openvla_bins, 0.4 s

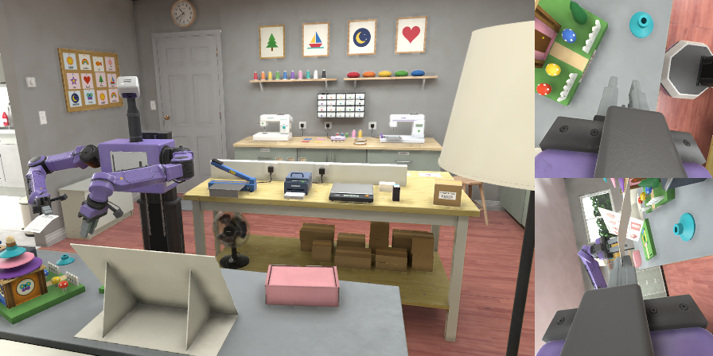R -903 150 1602, 62 26 -74, -3 95 31, 0. L -663 197 1426, -42 83 36, 31 -24 92, 20. Base. Camera 1465, -2 -97 -25

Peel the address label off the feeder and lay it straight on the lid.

129 128 128 128 128 128 0 129 128 128 128 128 128 55 128 128 146
